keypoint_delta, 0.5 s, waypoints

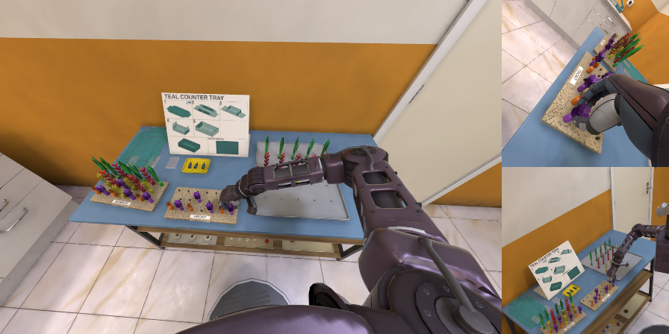R -76 575 286, 0 100 0, -99 0 15, 16, tips 13 25 104, 20 53 105, 5 53 105, -9 36 47, -18 35 43. Base. Head -12 50. Camera 647, 0 77 64, 100 0 0

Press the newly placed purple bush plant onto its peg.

R501485500496500501505500500t500501501i500500501m500500501r500498508l501498508
